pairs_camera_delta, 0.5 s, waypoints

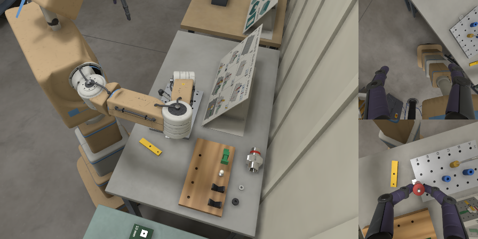R -48 -21 1245, -26 37 89, 58 -68 45, 15, tips 0 -16 145, 0 16 145. L -278 -532 1311, -1 54 84, 55 70 -45, 126, tips 0 75 146, 0 -74 147. Base. Camera 1207, 0 -55 -84

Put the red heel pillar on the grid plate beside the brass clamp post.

R: position x=-26 y=-120 z=+110 rotation rx=+1.3 ry=-11.0 rz=-13.3 grip=-15 thumb thumb_x=+0 thumb_y=+20 thumb_z=-9 index index_x=+0 index_y=-29 index_z=-14 | L: position x=-1 y=-1 z=+1 rotation rx=-0.1 ry=+0.1 rz=-0.1 | base forward=+0 left=+0 turn_left=+0.0
